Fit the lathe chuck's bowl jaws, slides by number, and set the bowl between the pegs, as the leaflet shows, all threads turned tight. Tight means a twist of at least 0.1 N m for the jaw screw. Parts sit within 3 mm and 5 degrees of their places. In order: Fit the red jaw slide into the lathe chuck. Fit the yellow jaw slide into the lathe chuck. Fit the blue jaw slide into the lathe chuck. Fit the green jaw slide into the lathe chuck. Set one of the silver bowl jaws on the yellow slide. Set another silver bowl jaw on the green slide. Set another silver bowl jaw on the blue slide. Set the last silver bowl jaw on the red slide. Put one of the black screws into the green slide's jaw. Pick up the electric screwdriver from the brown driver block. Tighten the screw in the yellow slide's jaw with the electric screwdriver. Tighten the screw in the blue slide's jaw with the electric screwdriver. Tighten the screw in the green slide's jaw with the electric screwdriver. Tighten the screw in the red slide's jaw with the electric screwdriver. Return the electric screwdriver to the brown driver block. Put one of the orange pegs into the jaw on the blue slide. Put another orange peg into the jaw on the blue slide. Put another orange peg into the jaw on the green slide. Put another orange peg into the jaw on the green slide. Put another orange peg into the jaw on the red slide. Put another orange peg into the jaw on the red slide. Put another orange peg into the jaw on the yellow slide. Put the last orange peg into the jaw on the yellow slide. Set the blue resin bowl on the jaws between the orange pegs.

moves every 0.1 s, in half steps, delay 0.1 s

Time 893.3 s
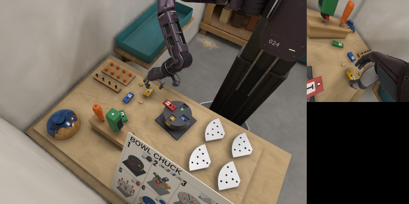C559 R504685383500600500402500519040t513513605i520566605m505566606r492534556l482532550e514604433

R476522531500542500500e498500486
R478530531502540502500e498508484
R480536528500538502500
R485538520500528500500
R492536511500518500500
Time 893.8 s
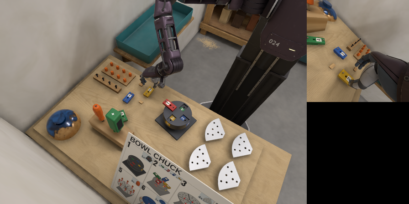C559 R498692390500600499414500551040t513513605i520566605m505566606r492534556l482532550e513604430

R497524506
R500512502500504500500
hold
R502500500
hold
hold
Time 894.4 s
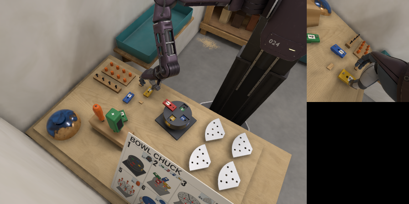C559 R497697392500600499417500556040t513513605i520566605m505566606r492534556l482532550e513607427

hold
R504516499
R504532497502500500500
R503544496e502534482
R502542498t500505500i500495500m500494500e502530482
R502536500e502522486
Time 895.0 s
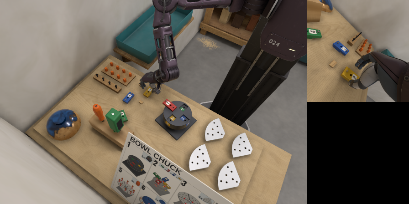C559 R497702391500600500417500556040t513513605i520566605m505566606r492534556l482532550e513610424

R504528501t500505500i500495500m500494500e502516486
R504516501t500505500i500495500m500494500
Rt500504500i500495500m500494500
Rt500505500i500494500m500494500
Rt500501500i500498500m500498500
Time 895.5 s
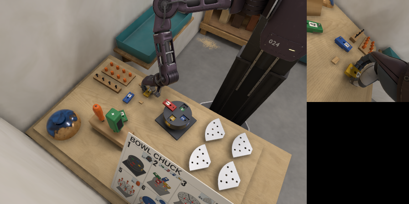C559 R497708391500600500417500556026t513519605i520557606m505557606r492534556l482532550e514614422

Rt500506498i500498499m500497498r500500499
Rt501512497i500497498m500496497r500500498l500501498
Rt501515496i499495498m500494497r500500497l501500498
Rt501513497l501500498
Ri499494499r500500498l500500498
Rr500500498l500500498
Rr500500498l500500498
R500492498
R501480496500496502500r500500498l500500498
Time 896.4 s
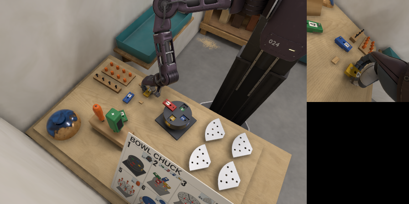C559 R497708391500600500417500556024t513520604i520557605m505556605r492533551l482533546e514614422

R499470492500488502500
R500468484500478500500
R499468476500468500500r499501498l500501499
R500472470500460500500e501494522
R500474470500458500500
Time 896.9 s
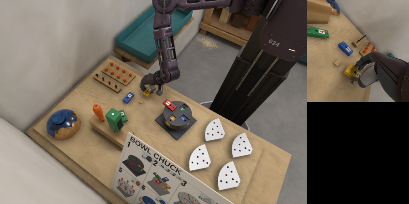C559 R496702389500600500410500544024t513520604i520557605m505556605r492534549l482533544e513611425

R500478470500456500500
R500478468500456500500e503498527
R502478468500456500500e503498525
R504480470500458500500e503498525
R504480470498456500500e505500527
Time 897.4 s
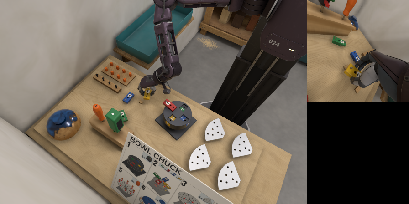C559 R496697381500600501400500510024t513520604i520557605m505556605r491534548l482534543e514610430

R506480471498456500500e505500527
R506480472498456500500e503494521
R506482472500456502500
R508482473500456502500
R508482473500456500500
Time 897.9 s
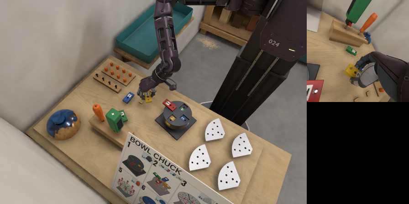C559 R496693374500600500404500473024t513520604i520557605m505556605r491534548l482534543e514609435

R510482473500458500500
R510484473500458500500
R512484473498456500500
R511484475498456500500
R513484476500456500500
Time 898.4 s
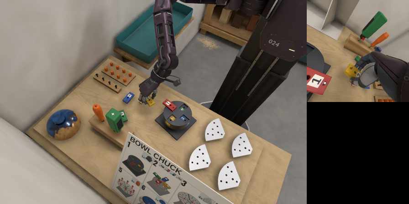C559 R498690368499600500419500441024t513520604i520557605m505556605r491534548l482534543e515607437

R513484476500456500500
R515486476500456500500
R515486478500456500500e501500504
R517486478500456500500
R517486478500456500500
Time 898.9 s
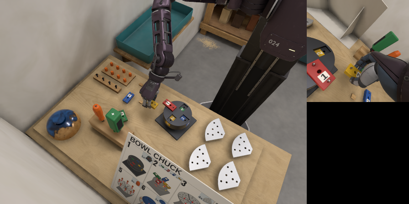C559 R501687362500600500447500416024t513520604i520557605m505556605r491534548l482534543e515606438

R517486478500456500500e499496494
R517488476500456500500e497498490
R521490479500456500500e497496490
R521488479498456502500e498498488
R523488481500456500500
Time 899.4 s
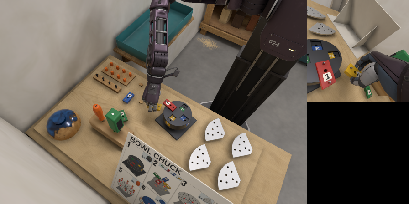C559 R505684357500600500480500402024t513520604i520557605m505556605r491534548l482534543e514605436

R525490481500456500500
R525490481500456500500
R527492479500454500500
R527492481500454500500
R529494482500456500500
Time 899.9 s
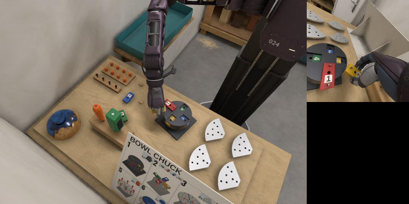C559 R509682352500600500513500401024t513520604i520557605m505556605r491534548l482534543e514605431

R528494484500456500500
R530496484500456500500
R530498486500456500500
R530502486500456500500t500512497r500501499l500501500
R530506486500458500500
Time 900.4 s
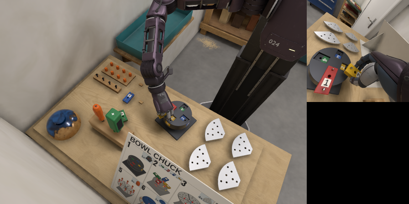C559 R515681348500600500548500412024t513520604i520557605m505556605r491534548l482534543e513609425

R526514487500464500500
R521520491500474500500
R513520496500486500500
R508510499500494500500
hold
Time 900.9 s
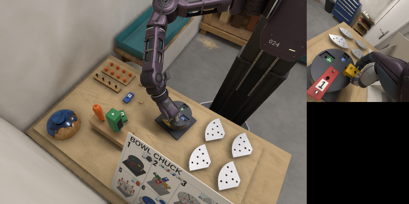C559 R521685345501600500572499430024t513520604i520557605m505556605r491535547l482535543e513613417

hold
hold
hold
R504502501500500502500e499492496
R506508501e499494494
R508514501e501502496
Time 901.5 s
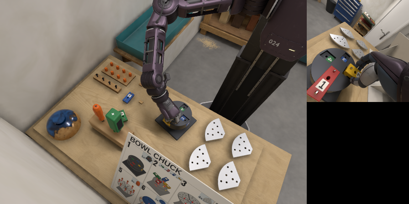C559 R521686345500600500572500431024t513520604i520557605m505556605r491535547l482535543e513613417

R506516501e502508500
Re502508502
hold
hold
hold
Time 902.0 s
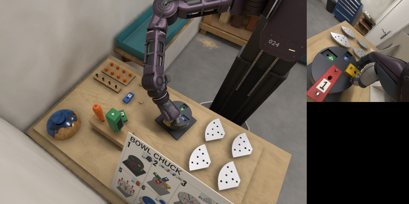C559 R522689345500600500572500431024t513520604i520556605m505556605r491535547l482535543e514614416

hold
R502502500
R502508500t500509498i500496499m500496499r500501500
Rt500503500i500499500m500499500
R504504501t500499500i500501500m500501500r500499500
Rt500497500i500503500m500503500r500499500
Rt500496500i500505500m500505500
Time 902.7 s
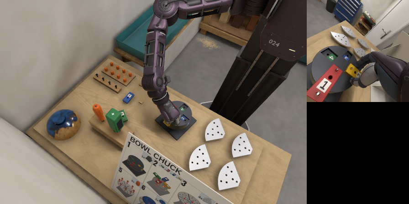C559 R522690345500600500572500431026t512519604i520558605m505557605r492535547l482535543e514614416

Rt500496500m500504500
Rm500503500
Rt500497500m500502500
Rt500497500
R502500500i499502500
R502498500
R502484500
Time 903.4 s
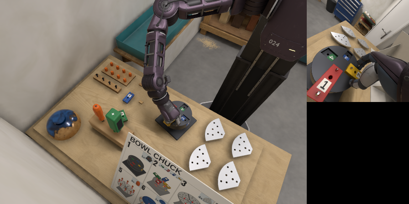C559 R522690345500600500572500431036t512514604i519562605m505562605r492535547l482535543e514614416

R502466500500502502500t500498500i500504500m500504500r500500501l500500501
R497458504500510502500t500499500i501503500m500503500l500499503
R491464509500518500500r500499505
R484474514500530500500r500499504l501498503
R480480516500536500500l501499503
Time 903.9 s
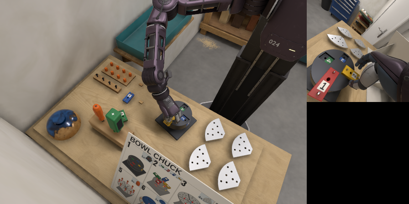C559 R520683346500600500566500425040t512513604i520566605m505565605r492534551l482534546e513611419

R480486517500542500500r500500502l501499502
R480490517500542500500e500480532
R479494519500542500500r500500502l500500502
R478496517500542500500r500500502
R477498519500542500500
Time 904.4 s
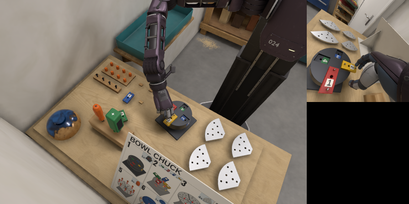C559 R515681350500600500537500407041t512513604i520566605m505565605r492534554l482533549e513606428

R478498517500542500500r500500501
R477498519500544500500
R478500517500544500500
R480502517502542500500
R480502517502542500500
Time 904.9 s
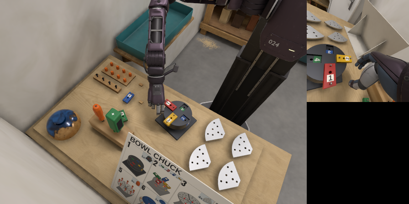C559 R508681355500600500503500400041t512513604i520566605m505565605r492534555l482533550e514604435

R478502517500542500500
R477504519500544500500
R477504519500544500500
R478504517500542500500
R478504517500542500500
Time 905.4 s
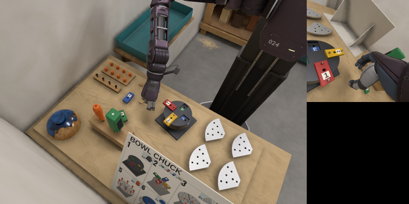C559 R503682359500600500468501405041t512513604i520566605m505565605r492534555l482533550e515605439

R478506517500544500500
R478506517500544500500
R480506516500540500500
R487504510500526502500
hold
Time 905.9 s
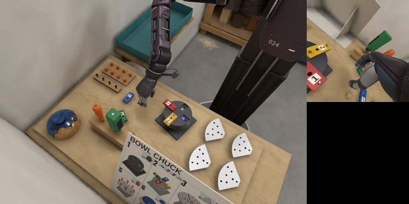C559 R497683364501600500438501422041t512513604i520566605m505565605r492534555l482533550e516607441

R500498500
hold
hold
R493502507500516500500
R484506514500532500500
R478508517500542500500
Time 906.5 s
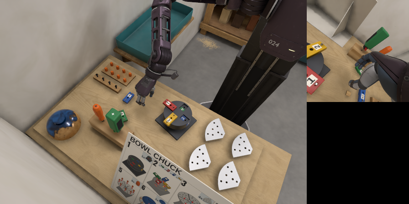C559 R495683365500600500432500427041t512513604i520566605m505565605r492534555l482533550e516607441

R478508517500544500500e497500490
R478506517502542500500
R478508517502542500500
R478510517500542500500
R478510517500544500500
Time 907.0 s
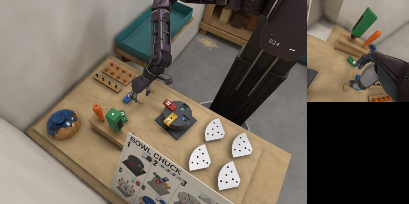C559 R489686369500600501411501455041t512513604i520566605m505565605r492534555l482533550e515608439

R478508517500542500500
R477508519502542500500
R478510517500542500500
R478510517500542500500
R480510517500542500500
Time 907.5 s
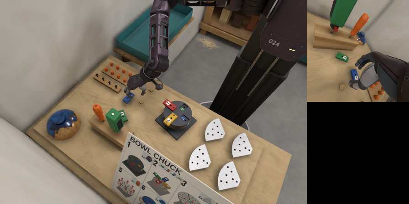C559 R484688374501600500401501489041t512513604i520566605m505565605r492534555l482533550e515610435

R478510517502542500500e495502473
R478512517502542502500
R478512517500542502500
R477514519500542500500
R477514519500542500500
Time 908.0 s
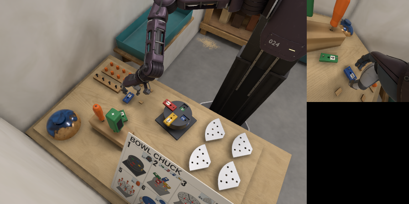C559 R478691378501600500403501525041t512513604i520566605m505565605r492534555l482533550e514611430

R478516517500542500500
R480518516502538500500
R484518512502530500500
R491516509500520500500
R497510506500510502500
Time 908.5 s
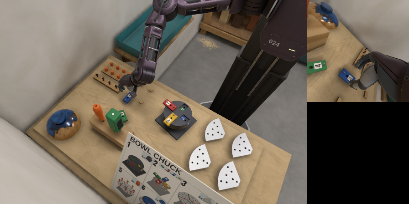C559 R472696382501600500415501553041t512513604i520566605m505565605r492534555l482533550e514615424

R500506502500504502500
hold
hold
R502498500500500500500
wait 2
R504514501
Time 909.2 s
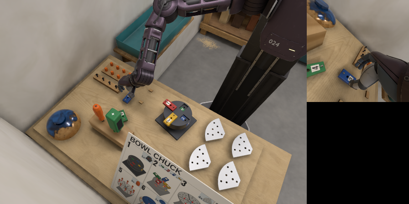C559 R472697382501600500417501556041t512513604i520566605m505565605r492534555l482533550e514616422

R504532499
R504544499
R502542498t500505500i500495500m500495500
R502536500
R504528501500500502500t500505500i500495500m500495500
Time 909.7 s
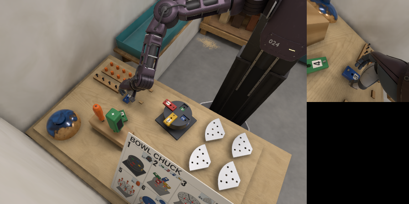C559 R472705382501600500417501556036t512515604i520563605m505563605r492534555l482533550e515620419

R504516501t500504500i500495500m500495500
Rt500504500i500495500m500495500
Rt500504500i500495500m500495500
R502498500t500499500i500495500m500500499
Rt501504499i500498499m500498499
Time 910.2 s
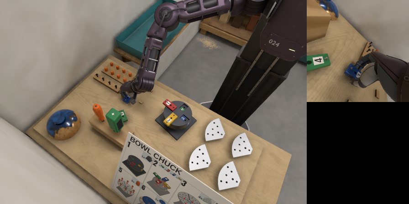C559 R472708382500600500417500556026t512519605i520557606m505557606r492534555l482533550e516622418

Rt501509498i499497499m500496499r500500498l500500498
Rt501514497i499496498m500495498l501500498
Rm500495498r500500497
Ri500494498m500494498l501500498
Ri500494499r500500498
Rr500500498l500500498
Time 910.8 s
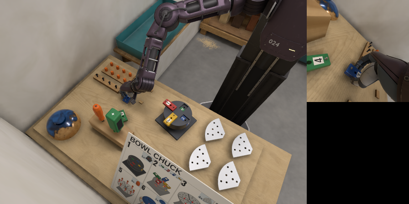C559 R472708382500600500417500556024t512520604i520556605m505556605r492534552l483533548e516622418

R502490500
R504476499500498500500r500500498l500500498e495480507
R508464497500488500500
R515458494500478500500r500501498l500501498
R519462492500468500500
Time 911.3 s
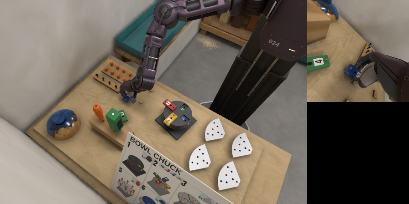C559 R473705382500600500415500553024t512520604i520556605m506556605r492533550l482533545e515620419

R522466489500462500500
R524470489500458500500
R524474487500456500500r499501499l500501499
R524476487500456500500
R524478489500456500500
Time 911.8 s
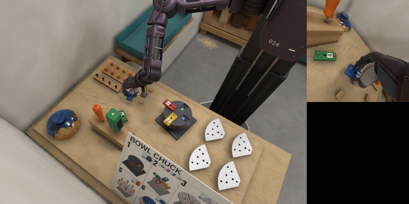C559 R477698380500600500404500528024t512520604i520556605m506556605r492534548l482534544e514614428

R526478489500456500500
R526480487500456500500t502512498r500501499
R526482487500456500500
R524482489498458500500
R524482489498458500500
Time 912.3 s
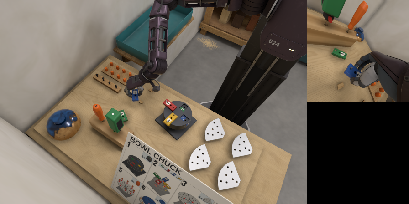C559 R482693377500600500400500492024t513520604i520556605m506556605r491536547l482535543e515611435

R524482487500458500500
R524484487500456500500
R524484487500456500500
R524484489500458500500
R526484487500458500500
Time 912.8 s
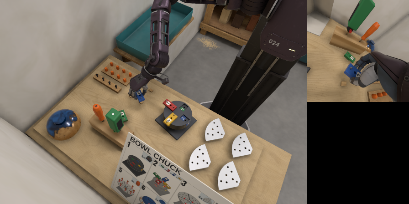C559 R487690374500600500410500457024t513520605i520556605m506556605r491536547l482535543e516609442

R524486487500456500500e502486514
R524486487500456500500
R524486487498456500500
R526486489500458500500
R524486489500458500500t500512497
